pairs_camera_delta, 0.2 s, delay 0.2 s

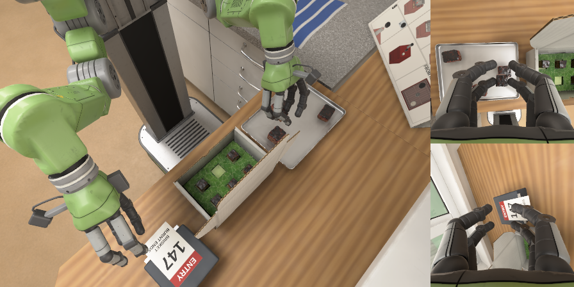R -149 176 437, 33 81 48, -35 -37 86, 32, tips 18 -24 146, 18 24 147, -18 24 147, -18 -24 147. L 177 -73 610, 29 70 66, -77 58 -28, 19, tips 18 18 147, 18 -17 146, -18 -18 147, -18 18 147. Base. Camera 652, -4 -42 -91

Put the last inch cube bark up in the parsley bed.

R: position x=+0 y=+0 z=+0 grip=+1 thumb thumb_x=+0 thumb_y=+0 thumb_z=+1 index index_x=+0 index_y=+0 index_z=+0 middle middle_x=+0 middle_y=+0 middle_z=+0 ring ring_x=+0 ring_y=+0 ring_z=+0 | L: position x=-71 y=+43 z=-18 rotation rx=+0.1 ry=+4.0 rz=+1.1 grip=-1 thumb thumb_x=+0 thumb_y=+0 thumb_z=+0 index index_x=+0 index_y=+0 index_z=+0 middle middle_x=+0 middle_y=+11 middle_z=-3 ring ring_x=+0 ring_y=-11 ring_z=-3 | base forward=+0 left=+0 turn_left=+0.0
